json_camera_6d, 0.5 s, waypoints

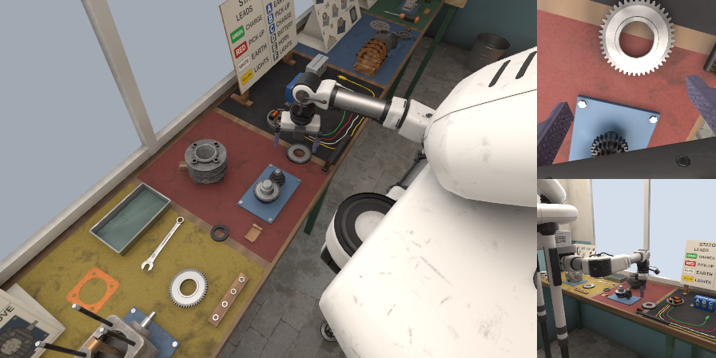R 86 -105 967, -6 58 81, 99 11 0, 110. Base. Camera 808, 5 -58 -81
{"arm": {"position": [0.086, -0.105, 0.967], "rotation": [0.086, -0.810, 0.580, 0.994, 0.105, -0.001], "gripper": 0.110}, "base": [0.000, 0.000, 0.000]}

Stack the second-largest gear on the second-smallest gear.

{"arm": {"position": [0.108, -0.104, 1.028], "rotation": [0.081, -0.815, 0.574, 0.995, 0.098, 0.000], "gripper": 0.110}, "base": [0.000, 0.000, 0.000]}
